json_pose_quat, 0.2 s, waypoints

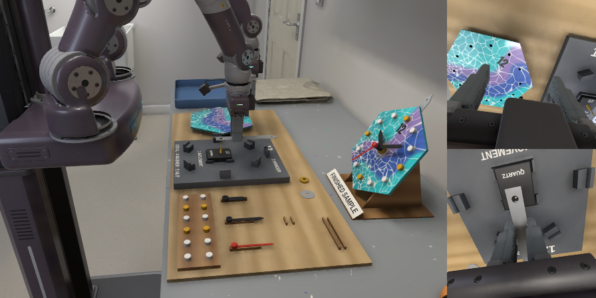R 408 22 101, -1 0 -100, 1 100 0, 19. L 475 240 140, 0 0 -100, 0 -100 0, 94. Base. Camera 262 -889 530, 11 88 -46, 99 -12 0
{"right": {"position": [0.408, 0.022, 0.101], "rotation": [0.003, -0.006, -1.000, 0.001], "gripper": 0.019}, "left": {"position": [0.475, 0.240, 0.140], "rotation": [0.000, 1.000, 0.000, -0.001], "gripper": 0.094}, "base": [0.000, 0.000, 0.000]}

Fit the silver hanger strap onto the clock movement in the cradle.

{"right": {"position": [0.407, 0.023, 0.093], "rotation": [0.003, -0.002, -1.000, 0.002], "gripper": 0.000}}
